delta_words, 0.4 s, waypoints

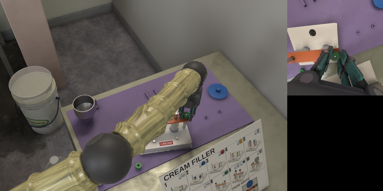R 174 984 722, 0 100 0, 97 0 -23, 24. Base. Camera 1132, 0 77 64, 100 0 0

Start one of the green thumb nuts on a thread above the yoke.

R right 1 cw 50 close 23
